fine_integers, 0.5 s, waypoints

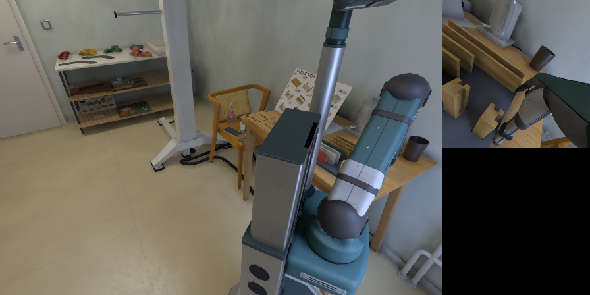R 201 549 767, -15 10 -98, 51 86 1, 70, tips 17 -11 124, 15 105 124, 6 44 74. Base. Camera -15 -508 1475, -39 74 -56, 89 46 -2
20146,54900,76680,-7774,-28596,-908,7014,1668,-1082,12357,1501,10489,12383,580,4374,7429,0,0,0

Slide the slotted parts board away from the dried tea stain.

16464,55966,76688,-7246,-28482,-859,6707,1681,-1071,12260,1730,9825,12562,578,4381,7431,1,0,-1
